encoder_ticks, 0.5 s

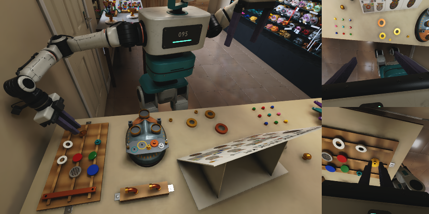R joints 117 110 -116 91 101 -91 84, 278 -559 52, 8 34 -94, -98 20 -2, 23. L joints 154 38 -113 103 -39 100 -121, 332 170 379, 0 0 -100, 0 -100 0, 128. Torso joints 381. Base. Camera 791 -383 610, -65 29 -70, 38 93 4
3384,3297,729,3078,3201,1008,3006,23,3798,2476,763,3217,1605,3181,673,128,381,0,0,2048

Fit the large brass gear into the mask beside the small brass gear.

3372,3293,691,3092,3206,1059,3012,23,3798,2476,763,3217,1605,3181,673,128,381,0,0,2048
